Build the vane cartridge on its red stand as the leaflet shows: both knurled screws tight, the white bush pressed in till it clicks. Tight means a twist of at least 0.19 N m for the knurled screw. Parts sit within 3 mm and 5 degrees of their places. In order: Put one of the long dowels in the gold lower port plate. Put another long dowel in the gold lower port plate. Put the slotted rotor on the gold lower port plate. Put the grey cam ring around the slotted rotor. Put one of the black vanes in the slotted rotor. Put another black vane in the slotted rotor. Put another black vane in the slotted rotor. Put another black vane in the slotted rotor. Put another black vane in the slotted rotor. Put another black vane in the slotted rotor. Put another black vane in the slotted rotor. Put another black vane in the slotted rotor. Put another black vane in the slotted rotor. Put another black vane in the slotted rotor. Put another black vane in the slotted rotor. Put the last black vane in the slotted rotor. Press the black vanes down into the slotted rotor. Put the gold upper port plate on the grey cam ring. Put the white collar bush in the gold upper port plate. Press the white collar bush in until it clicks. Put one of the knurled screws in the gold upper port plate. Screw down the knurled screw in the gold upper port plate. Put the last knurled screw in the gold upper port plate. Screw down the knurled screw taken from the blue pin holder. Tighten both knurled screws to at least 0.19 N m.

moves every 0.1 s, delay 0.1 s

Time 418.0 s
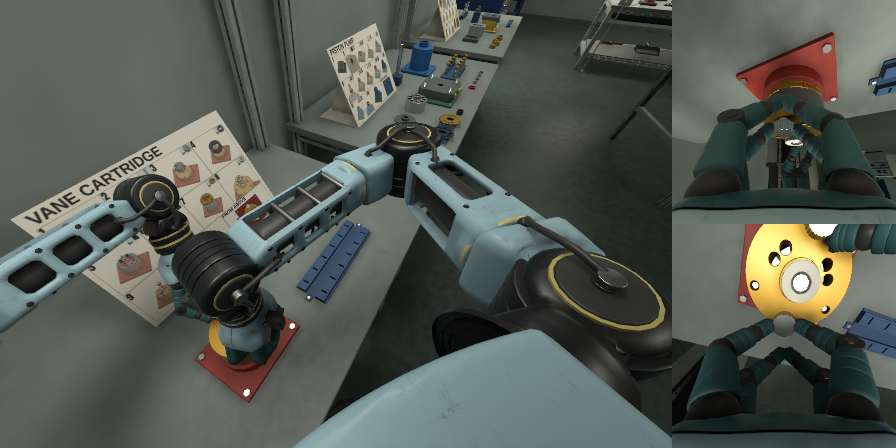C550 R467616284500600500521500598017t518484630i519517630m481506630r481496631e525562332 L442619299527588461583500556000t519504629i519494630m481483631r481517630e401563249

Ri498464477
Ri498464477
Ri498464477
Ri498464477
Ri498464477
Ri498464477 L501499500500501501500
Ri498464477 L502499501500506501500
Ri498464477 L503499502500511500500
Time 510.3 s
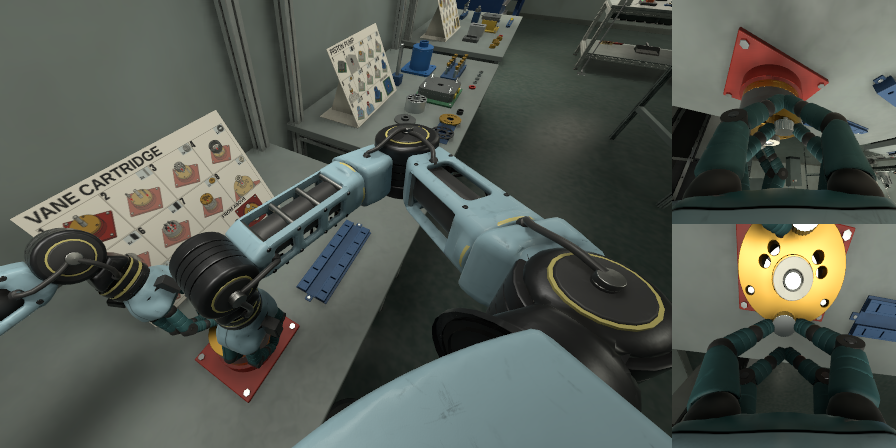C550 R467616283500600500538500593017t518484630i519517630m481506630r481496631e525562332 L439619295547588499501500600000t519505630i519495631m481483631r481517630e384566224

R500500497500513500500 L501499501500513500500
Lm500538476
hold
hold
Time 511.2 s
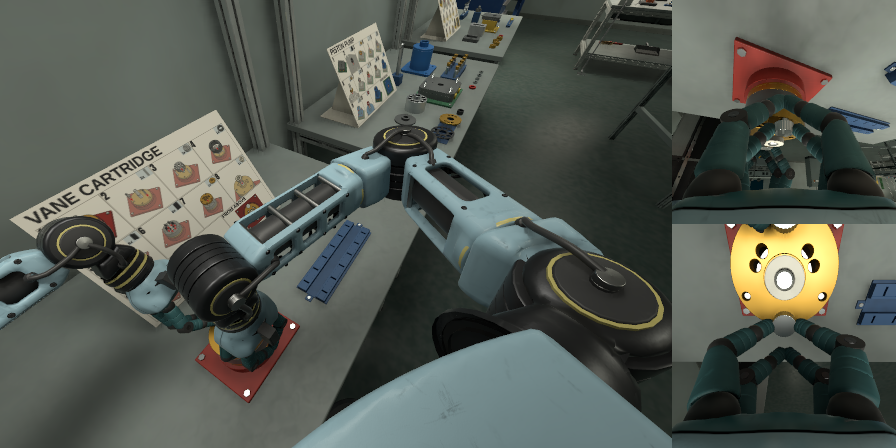C550 R467616282500600500550500587017t518484630i519517630m481506630r481496631e525563331 L439619296546588493515500599000t519505630i519495631m481483631r481517630e387566228

R499499497500516500500 L504499502500517500500
R499500497500518500500 L504499502501518500500
R499499497500518500500 L505499502501518500500
R499499497501517500500 L505499501501518500500
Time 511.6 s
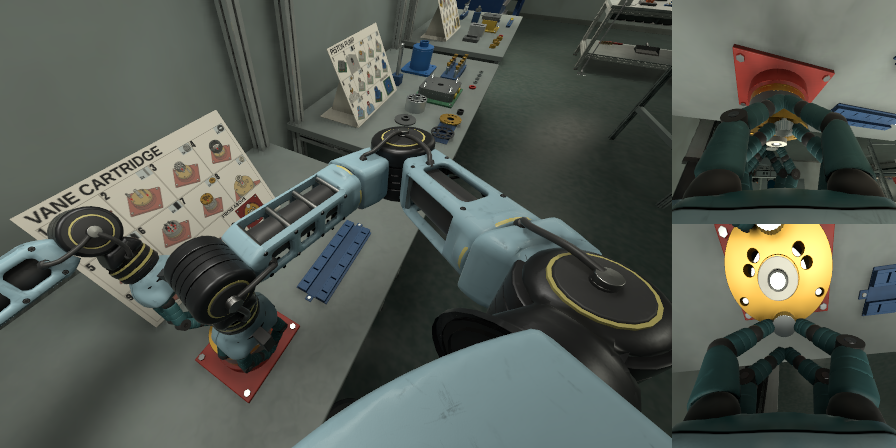C550 R466616281500600500563500578017t518484630i519517630m481506630r481496631e524563331 L439619297545588486529500596000t519505630i519495631m481483631r481516630e389566232

R500499497501513500500 L505499500500513500500
Lr500464478
R501499499500503501500
hold
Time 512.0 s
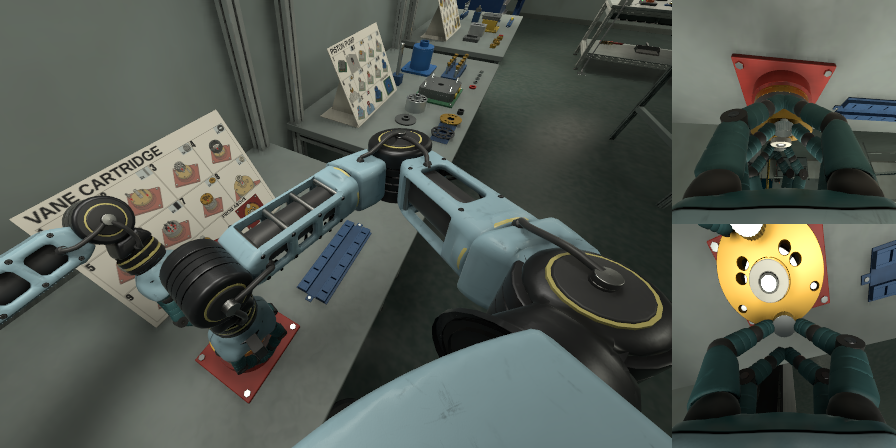C550 R466616280501600500574499567017t518484630i519517630m481506630r481496631e523564330 L440619297542588479543500590000t519505630i519495631m481483631r481516630e392566236

R501499499
hold
R501499498500504500500
R500499498500510500500
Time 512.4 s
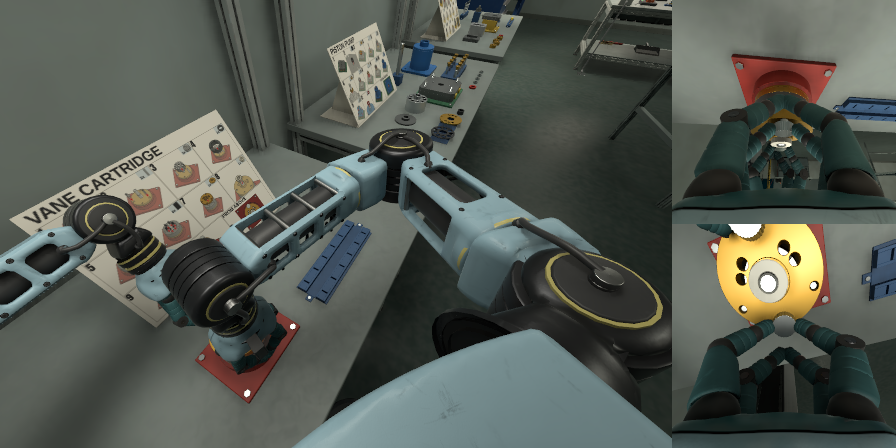C550 R466616281500600500574500567017t518484630i519517630m481506630r481496631e523564331 L440619297542588479543500590000t519505630i519495631m481483631r481516630e392566236

R499499497501516500500
R498499497501520500500
R499499497501518500500
R500499498500512500500
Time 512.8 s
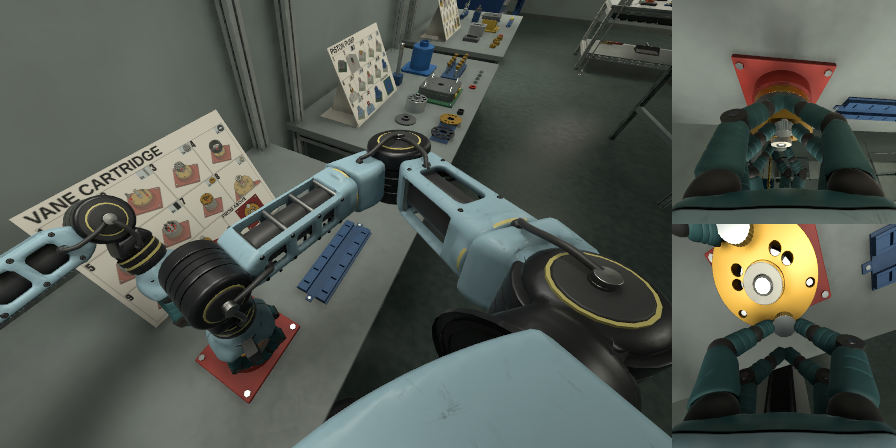C550 R465616280500600500583500556017t517484630i519517630m481506630r481496631e522564330 L440619297542588479544500590000t519505630i519495631m481484631r481516630e392565236

Ri499464477
Ri499464477
Ri499464477
Ri498464477
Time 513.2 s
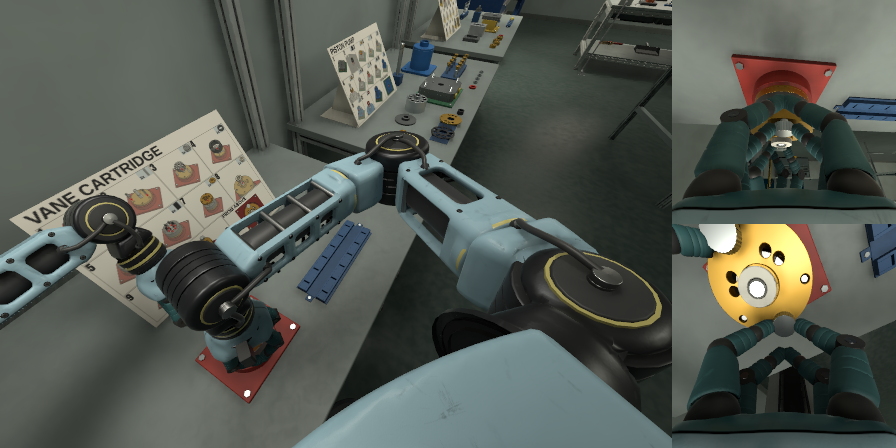C550 R465616280500600500588500547017t518484630i519517630m481506630r481496631e522564330 L440619297542588479544500590000t519505630i519495631m481484631r481516630e392565236

Ri498464477
Ri498464477
Ri498464477
Ri498464477
Ri498464477
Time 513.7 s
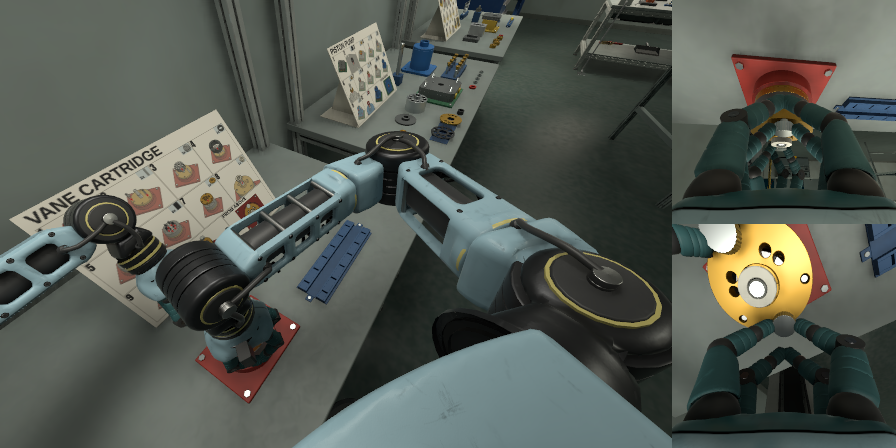C550 R465616280500600500588500547017t518484630i519517630m481506630r481496631e522564330 L440619297542588479544500590000t519505630i519495631m481484631r481516630e392565236

Ri498464477
Ri498464477
Ri498464477
Ri498464477
Ri498464477
Ri498464477
Ri498464477
Ri498464477
R501499498500504500500i498464477
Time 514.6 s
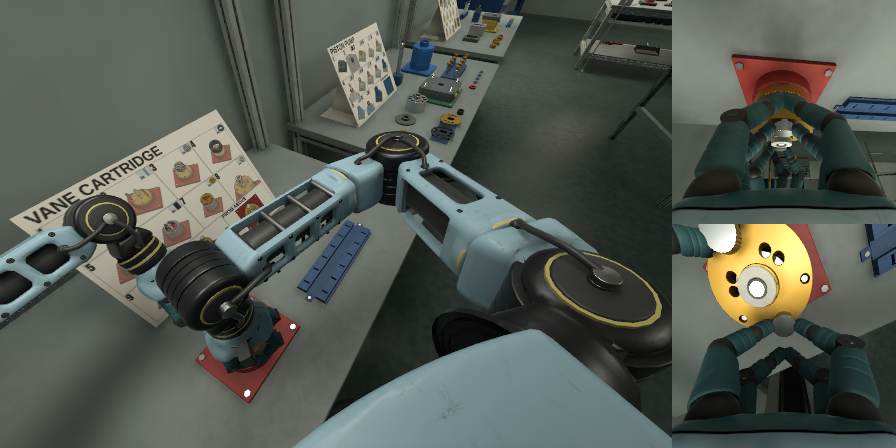C550 R465616280500600500588500547017t518484630i519517630m481506630r481496631e522564330 L440619297542588479544500590000t519505630i519495631m481484631r481516630e392565236

R500499498500510500500i498464477
R500499498500515500500i498464477
R499499498501518500500i498464477
R500499498501515500500i498464477
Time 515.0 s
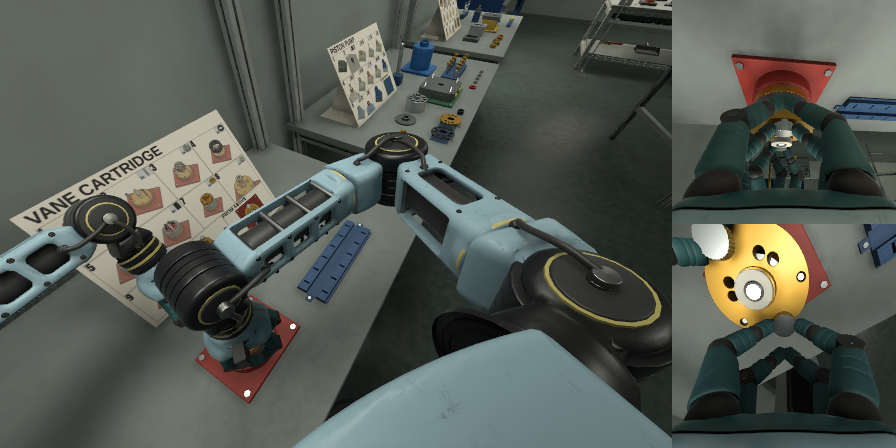C550 R465616280500600500593500537017t518484630i519517630m481506630r481496631e522565330 L440619297542588479544500590000t519505630i519495631m481484631r481516630e392565236

Ri497464477
Ri497464477
Ri497464477
Ri497464477
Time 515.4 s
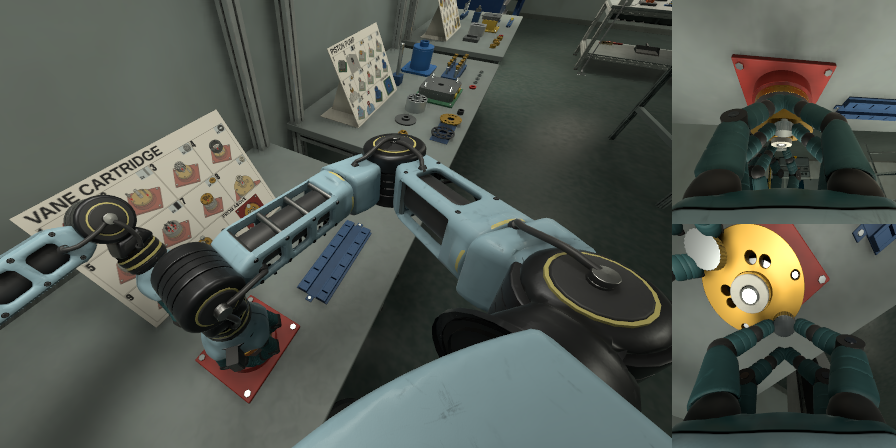C550 R464616279501600500596499527017t518484630i519517630m481506630r481496631e521565330 L440619297542588479544500590000t519505630i519495631m481484631r481516630e392565236

Ri497464477
Ri497464477
Ri497464477
Ri497464477
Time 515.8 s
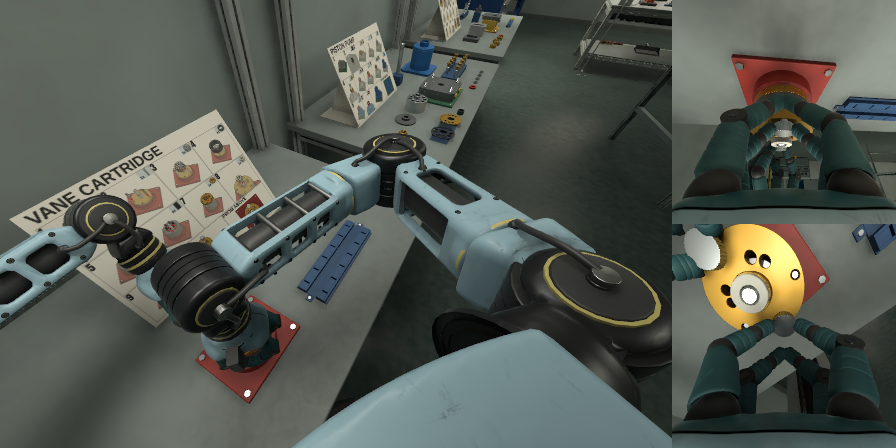C550 R464616279501600500596499527017t518484630i519517630m481506630r481496631e521565330 L440619297542588479544500590000t519505630i519495631m481484631r481516630e392565236

Ri497464477 L502499499500500500500
Ri497464477
Rt501523489i497464477
Ri497464477
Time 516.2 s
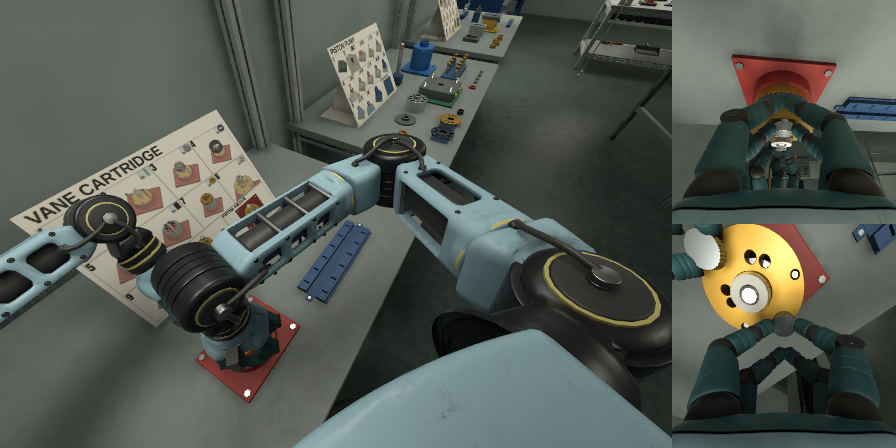C550 R464616280500600500596500527017t518484630i519517630m481506630r481496631e521565330 L439619298542588479544500590000t519505630i519495631m481484631r481516630e392566236

Ri497464477 L501499499
Ri497464477
Ri497464477
Ri497464477
Ri497464477
Ri497464477
Ri497464477
Ri497464477
Ri497464477
Rt501516493i498475487m500477485r500524484 Lt500479487i500533475m500536478r500465480
Rt500504499i499494498m500494497r500506497 Lt500490493i500519486m500525487r500476488
Rt500498500i500502500m500502500r500498500 Lt500509500i500495498m500505497r500496498
R501499499t500497500i500504500m500503500r500496500 Lt500519501i500481501m500493500r500508501
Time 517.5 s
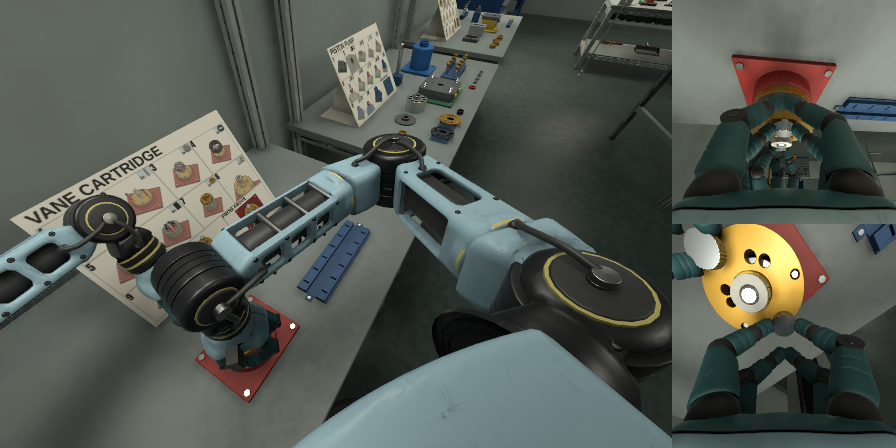C550 R464616280500600500596500527018t519483631i519517630m481506630r481496631e521565330 L439619298542588479544500590000t519505630i519495631m481484631r481516630e392566236

Rt500494500i500507500m500508500r500491500 Li500480502m500491500r500509501
Rt500490500i500511501m500515500r500483500 Lm500491500r500509501
Rt500493500i500507501m500514500r500484500 Lm500495500r500505500
Rt500499500i500501501m500511500 Lm500499500r500501500
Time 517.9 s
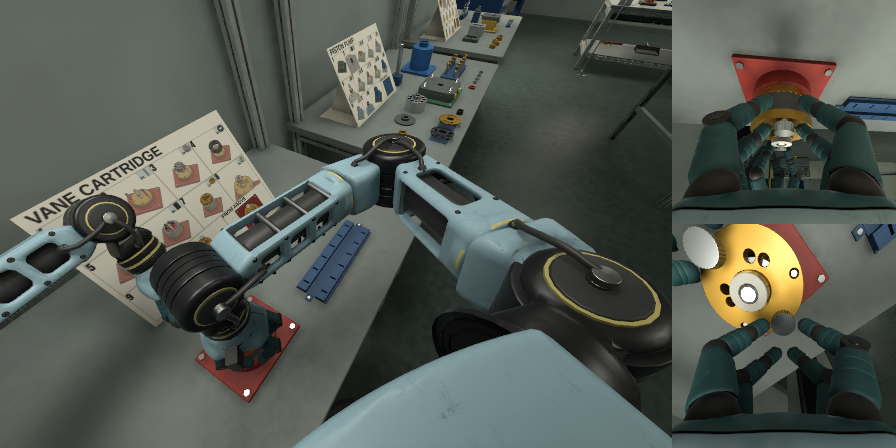C550 R464616280501600500596499527031t518476631i519524630m481514631r481487631e520565330 L439619298542588479544500590028t519523631i519479631m481476631r481524631e391566237

Rr500494500
Rt500503500
hold
hold
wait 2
